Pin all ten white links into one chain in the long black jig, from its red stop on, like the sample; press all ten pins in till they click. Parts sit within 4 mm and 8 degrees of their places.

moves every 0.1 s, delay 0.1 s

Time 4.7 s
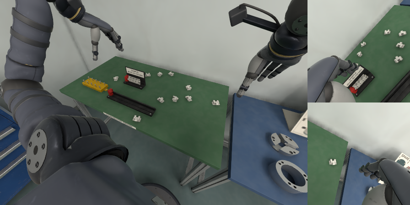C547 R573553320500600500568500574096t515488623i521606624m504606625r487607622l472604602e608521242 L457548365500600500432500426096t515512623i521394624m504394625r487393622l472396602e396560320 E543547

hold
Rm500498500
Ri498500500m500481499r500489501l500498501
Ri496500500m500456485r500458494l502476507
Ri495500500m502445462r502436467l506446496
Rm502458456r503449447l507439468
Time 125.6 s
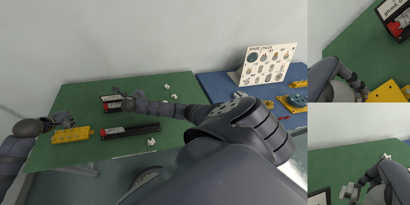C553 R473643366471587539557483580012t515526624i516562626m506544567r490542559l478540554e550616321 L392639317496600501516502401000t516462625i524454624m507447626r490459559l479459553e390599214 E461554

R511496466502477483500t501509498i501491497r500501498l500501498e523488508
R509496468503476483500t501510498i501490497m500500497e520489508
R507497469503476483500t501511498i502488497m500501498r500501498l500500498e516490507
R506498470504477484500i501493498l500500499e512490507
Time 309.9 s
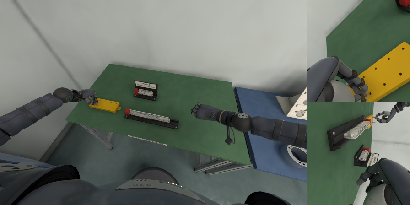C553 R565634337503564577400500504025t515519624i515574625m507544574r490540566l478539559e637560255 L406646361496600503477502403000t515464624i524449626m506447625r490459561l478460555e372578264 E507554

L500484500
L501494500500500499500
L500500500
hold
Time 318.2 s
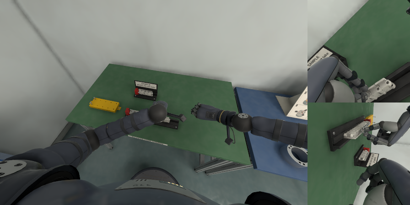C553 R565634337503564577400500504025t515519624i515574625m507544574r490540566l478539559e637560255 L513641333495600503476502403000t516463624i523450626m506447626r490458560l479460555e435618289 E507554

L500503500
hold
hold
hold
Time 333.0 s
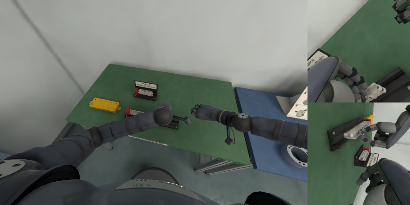C553 R565635337503564577400500504025t515519624i515574625m507544574r490540566l478539559e637560255 L519642332496600504476503403000t515463624i524446626m506448625r490458559l478459554e438617292 E507554

Lt500503500i500496500m500496500
Lt500504500i500495500m500495500
Lt500511500i500488500m500486500r500500502l500500502
Lt500508500r500500503l500500503
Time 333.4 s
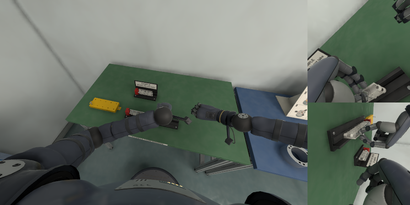C553 R565635337503564577400500504025t515519624i515574625m507544574r490540566l478539559e637560255 L519643332496600504476503403007t515466625i524442626m506445625r490458559l478459554e438617292 E507554

Li500493500r500500504
hold
Lr500500502l500500502
L500498500r500500502
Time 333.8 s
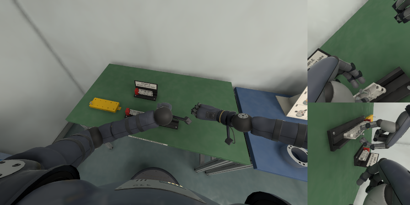C553 R565635337503564577400500504025t515519624i515574625m507544574r490540566l478539559e637560255 L519643332496600504476503403026t515473625i524432626m506433625r490458563l478459557e438617292 E507554

L500493500
L500489499l500501501
L501489495r500501501
L502492492l501501501
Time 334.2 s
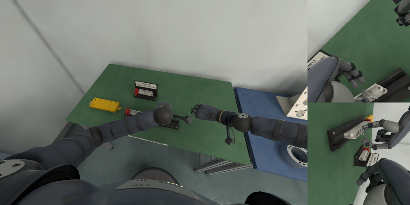C553 R565635337503564577400500504025t515519624i515574625m507544574r490540566l478539559e637560255 L519640332496600504477503403026t515474625i524432626m506433625r490459565l478460558e438617292 E507554

L502496488499500500500
L502501487r500501501e501502499
L502505492
L500508498
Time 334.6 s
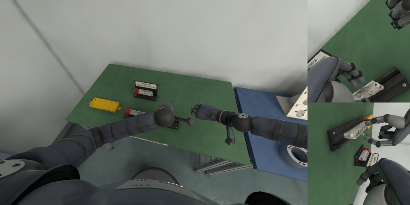C553 R565634337503564577400500504025t515519624i515574625m507544574r490540566l478539559e637560255 L519638327496600503476502403026t515474625i524432626m506433625r490460566l479461559e439617292 E507554

L499509500
L499509500
L500510499499500500500
L500512499
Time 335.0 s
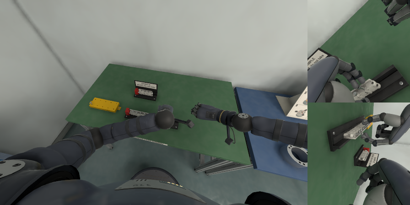C553 R565634337503564577400500504025t515519624i515574625m507544574r490540566l478539559e637559255 L520641327496600504477503403025t515474625i524432626m506435624r490460566l479461559e439618291 E507554

L500510500m501497502
L499511500
L499512500m501493505
L499513500m501491506
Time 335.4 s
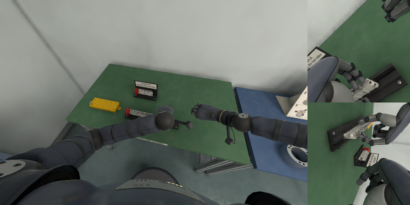C553 R565634337503564577400500504025t515519624i515574625m507544574r490540566l478539559e637560256 L520643327496600504477503403024t515474625i524432626m506438622r490460566l479461559e439618291 E507554

L499512500m501490506
L499507500m500491504
L499502499m500490504
L499497499m500490504
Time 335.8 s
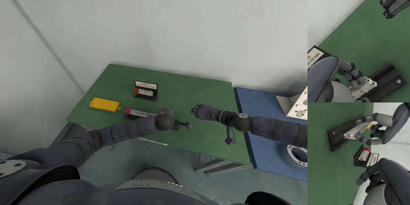C553 R565634337503564577400500504025t515519624i515574625m507544574r490540566l478539559e637559256 L520645327496600504477503403025t515474625i524432626m506436624r490460566l479461559e438619290 E507554

L500490501m500491503
L498484502
L491484503m500503499
L480488505m500506498e482494504
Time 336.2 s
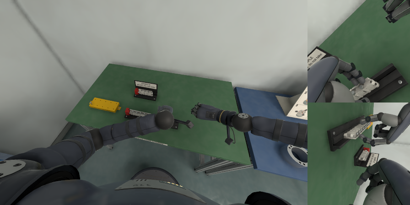C553 R564634337503564577400500504025t515519624i515574625m507544574r490540566l478539559e637559255 L519641327496600503477502403030t515474625i524432626m506426628r490460566l479461559e439618290 E507554

L463494510m500506498e465492501
L450499515m500503498e452490495
L444501516e446488490
L444501516e446484488
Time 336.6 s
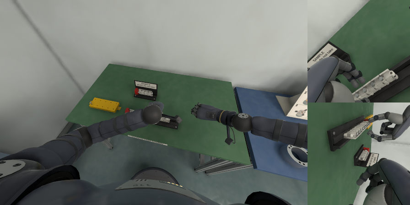C553 R564634337503564577400500504025t515519624i515574625m507544574r490540566l478539559e637560255 L505638331496600503477502403027t515474625i524432626m506432626r490460566l479461559e425615290 E507554

L444502516e447481486
L444502516e449478484
L444502517e451474482
L444502516
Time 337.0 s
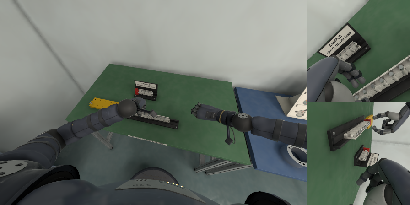C553 R565634337503564577400500504025t515519624i515574625m507544574r490540566l478539559e637560255 L481639338496600503477502403027t515474625i524432626m506432625r490460566l479461559e402607285 E507554

L443502516
L443502516
L444502517
L444502517
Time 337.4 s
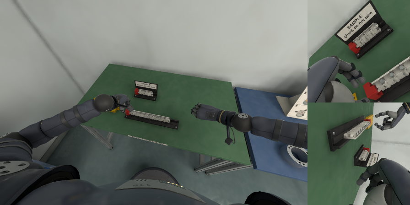C553 R565635337503564577400500504025t515519624i515574625m507544574r490540566l478539559e637560255 L457640345496600503477502403027t515474625i524432626m506432625r490460566l479461559e384594276 E507554

L444502516
L444502516
L444502516
L444502516
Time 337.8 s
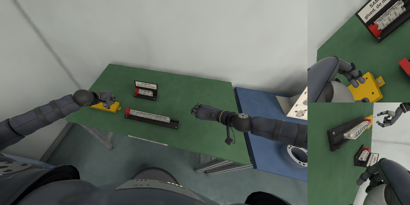C553 R565635337503564577400500504025t515519624i515574625m507544574r490540566l478539559e637560255 L433641352496600502476501403027t515474625i524432626m506432625r490460566l479461559e374580269 E507554

L443502517
L445503516
L450504515
L459506512
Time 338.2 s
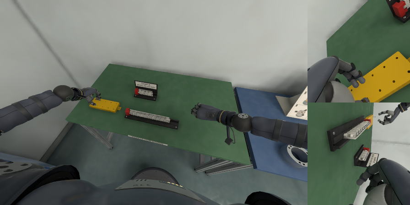C553 R565635337503564577400500504025t515519624i515574625m507544574r490540566l478539559e637560255 L408642359496600502476502403027t515474625i524432626m506432625r490460566l479461559e370571266 E507554

L475510507
L488511503
L496507501
hold
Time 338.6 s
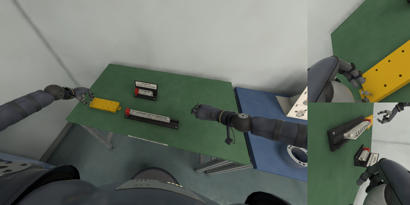C553 R565635337503564577400500504025t515519624i515574625m507544574r490540566l478539559e637560255 L396646363496600502476502403027t515474625i524432626m506432625r490460566l479461559e370571266 E507554

hold
L501504500t500498500i500503500m500501500
L500509500t500495500i500506500m500505500
L500512500t500495500i500507500
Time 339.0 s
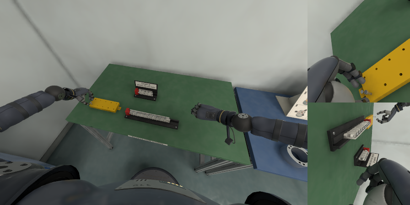C553 R565635337503564577400500504025t515519624i515574625m507544574r490540566l478539559e637560255 L396647363496600503477502403025t515473625i524434626m506433625r490460566l479461559e370572266 E507554

L500511500t500495500i500507500m500505500
L500508500t500495500i500507500m500505500
L500505500t500495500i500507500m500505500
Lt500495500i500507499m500505500
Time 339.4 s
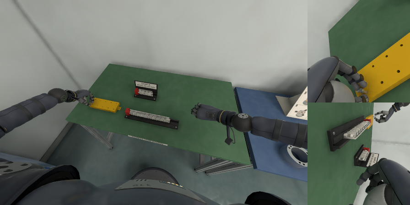C553 R565635337503564577400500504025t515519624i515574625m507544574r490540566l478539559e637560255 L396651363496600503477502403011t515467625i524443626m506439625r490460566l479461559e371575267 E507554

Lt500495500i500506499m500505500
Lt499495500m500505500
Lm500505500
Lt500496498i499501499m500502498r500500499
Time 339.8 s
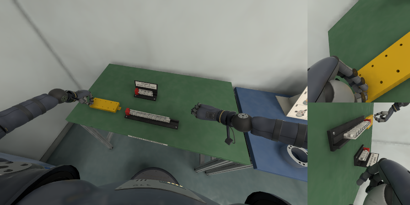C553 R565635337503564577400500504025t515519624i515574625m507544574r490540566l478539559e637560255 L396652363496600503477502403001t515462625i524449625m506444626r490460566l479461559e371575267 E507554

Lt501494497i499502499m500502498r500500497l500500498
hold
L500499500t500493498i499503499m499505498r500500497l500500497
L500496499r500500497
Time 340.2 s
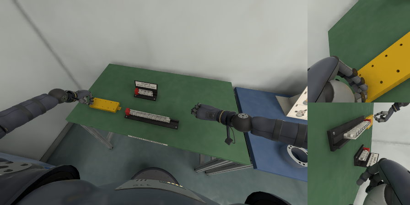C553 R565635337503564577400500504025t515519624i515574625m507544574r490540566l478539559e637560255 L396652363496600503477502403000t516461624i524449625m507444625r490460564l479461558e371575267 E507554

L500491499t500495499i499503500m500504499l500500498
L500487500r500499498l500499498
L500482501
L500478500i500502499
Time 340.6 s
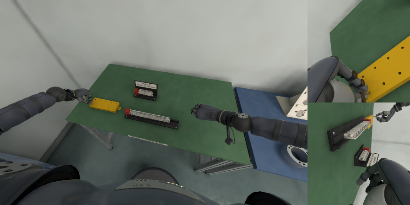C553 R565635337503564577400500504025t515519624i515574625m507544574r490540566l478539559e637560255 L396647363496600503477502403000t516462624i523450626m507444626r491460561l478460555e370573266 E507554

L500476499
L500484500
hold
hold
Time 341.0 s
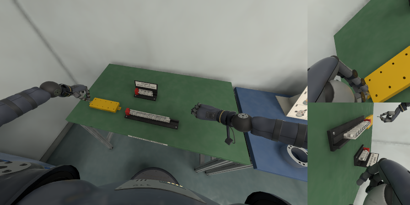C553 R565635337503564577400500504025t515519624i515574625m507544574r490540566l478539559e637560255 L396640363496600503477502403000t516462624i524450625m507444626r491459560l478460555e369568266 E507554

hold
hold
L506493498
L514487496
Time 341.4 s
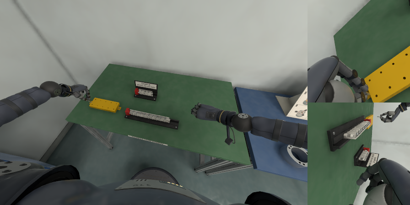C553 R565635337503564577400500504025t515519624i515574625m507544574r490540566l478539559e637560255 L396640363496600503477502403000t516462624i524450625m507444626r491459560l478460555e369569265 E507554

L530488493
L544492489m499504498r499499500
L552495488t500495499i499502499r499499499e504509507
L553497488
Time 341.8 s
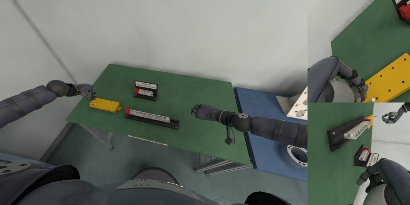C553 R565635337503564577400500504025t515519624i515574625m507544574r490540566l478539559e637560255 L411635359496600503477502403000t515459624i524450625m506448624r490459560l478460555e369568266 E507554

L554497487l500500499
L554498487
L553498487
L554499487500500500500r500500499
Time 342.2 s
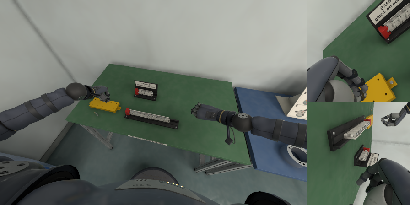C553 R565634337503564577400500504025t515519624i515574625m507544574r490540566l478539559e637560255 L434634354496600503477502403000t515458624i524450625m506448624r490459559l478460554e373577270 E507554

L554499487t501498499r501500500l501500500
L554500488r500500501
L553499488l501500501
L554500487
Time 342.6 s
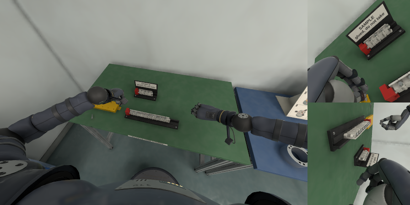C553 R565634337503564577400500504025t515519624i515574625m507544574r490540566l478539559e637559255 L457634349496600503477502403000t515458624i524450625m506448624r490459560l479460554e383590278 E507554

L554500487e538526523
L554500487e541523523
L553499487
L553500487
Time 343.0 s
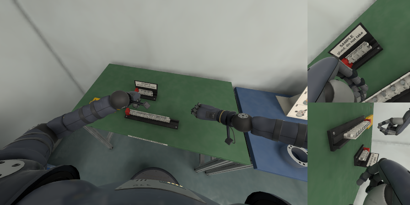C553 R565634337503564577400500504025t515519624i515574625m507544574r490540566l478539559e637559255 L480634343496600503477502403000t515459624i524450625m506448624r490459560l479460555e400602288 E507554

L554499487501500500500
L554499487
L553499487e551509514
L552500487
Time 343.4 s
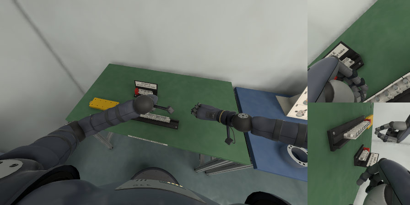C553 R565634337503564577400500504025t515519624i515574625m507544574r490540566l478539559e637559255 L503633337496600504477503403000t515459624i524450625m506448624r490459560l479460555e421610295 E507554

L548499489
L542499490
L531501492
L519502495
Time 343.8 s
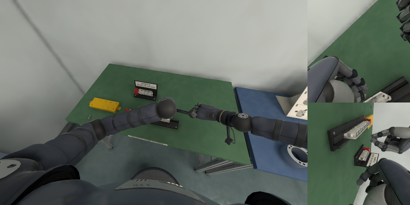C553 R564634337503564577400500504025t515519624i515574625m507544574r490540566l478539559e637559255 L523633333496600504477503403000t515459624i524450625m506448624r490459560l479460555e441612298 E507554

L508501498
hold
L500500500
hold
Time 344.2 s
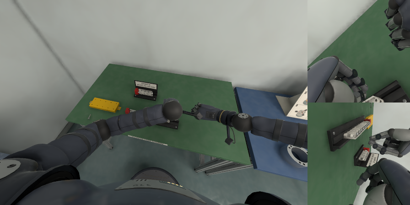C553 R565634337503564577400500504025t515519624i515574625m507544574r490540566l478539559e637559255 L526633332496600504477503403000t515459624i524450625m506448624r490459560l479460555e446613298 E507554

Li499502499
Lt500503501i501494502m500502499
Lt499520503i501478504m499510485r500500501
Lt499533503i498459502m500513466r500500502l500500502
Lt500544500i494457499m500506457r500500503
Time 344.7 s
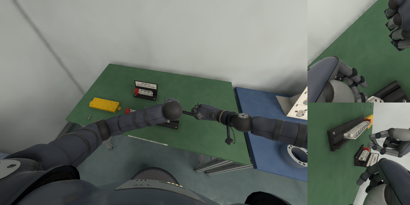C553 R565634337503564577400500504025t515519624i515574625m507544574r490540566l478539559e637559255 L526633332496600504477503403008t514469626i525436628m505455615r490459561l479460555e446613298 E507554

Lt501534497i491471496m501498467r500499503l500500503
Lt501522496i493482495m501496484r500500502
Lt500510497r500500502l500500502
hold
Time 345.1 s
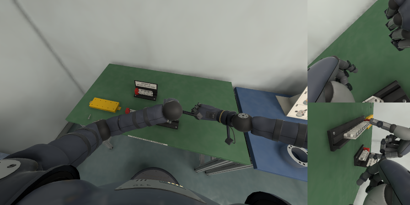C553 R565634337503564577400500504025t515519624i515574625m507544574r490540566l478539559e637559255 L526633332496600504477503403067t515509624i516397625m506457575r490458564l478460558e446613298 E507554

Lr500501501l500501501
Lr500501501
L497497500500498500500t500488501i499514502r500501501l501501501
L492491501500495499500t501484500i500519497
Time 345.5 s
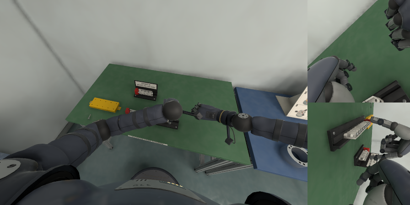C553 R565634337503564577400500504025t515519624i515574625m507544574r490540566l478539559e637559255 L526633332496600504477503403071t515511623i515395624m506457575r490459566l478461559e446613298 E507554

L481490502499491496500t500484496i500516495e488500499
L463496503499485494500t500488490i501513485e473504492
L450504503499481493500t501488484i501511486e462509484
L444508503499480493500t501489487i501511490
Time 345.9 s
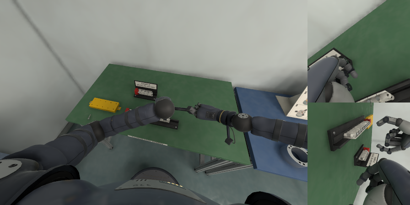C553 R564635337503564577400500504025t515519624i515574625m507544574r490540566l478539559e636560255 L515631333502600503495503400038t515491617i516419614m506457575r490460566l479461560e440614297 E507554

L444510504500480493500t501488492i501510496
L444510504501480493500t500490497i501510499
L445511504502480493500t501489499i501505500e457501472
L445511504502480494500i501505500e459497472
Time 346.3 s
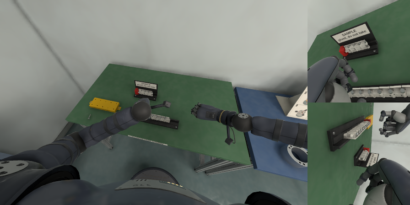C553 R565634337503564577400500504025t515519624i515574625m507544574r490540566l478539559e637559255 L491635335512599505524502403018t517477607i517432608m506457575r490460566l479461560e422617286 E507554

L445510503502479494500t500503499i500502499m500499499r500500499l500500499e462496470
L445510502503479493500t500504500i500502500m500499500r500501500l500500499e464494469
L446511503504479493500t500501500i500501500r500501500l500500501e465492468
L446511503504479494500r500500501l500500501e469489469
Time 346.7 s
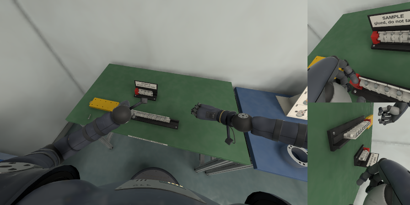C553 R565634337503564577400500504025t515519624i515574625m507544574r490540566l478539559e637559255 L468639336520597514553501415016t517476606i517434608m506456574r490460566l479461559e405615273 E507554

L446510503505479495500t500496500e472487470
L446510503505479495500t500499499i500502499m500500499r500499500l500500499e474487472
L446511503506479495500t500498500i500501500m500501500e477487473
L446511502506479496500i500502500r500500499e480487475
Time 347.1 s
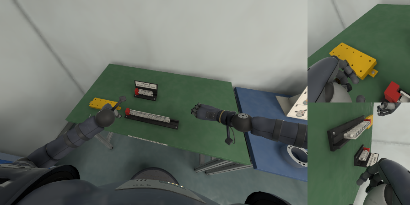C553 R565635337503564577400500504025t515519624i515574625m507544574r490540566l478539559e637560255 L445644338522594527577501436012t517473606i518435607m506456574r490460566l478461560e392610260 E507554

L446511502506479496500t500497499i500503499m500500497r500500497l501499498
L446511502506480496500t501499500i500499500m500499500r500501500l500500501
L446511503507480497500r500500501
L447511503507480498500t500501501m500500502e494493485
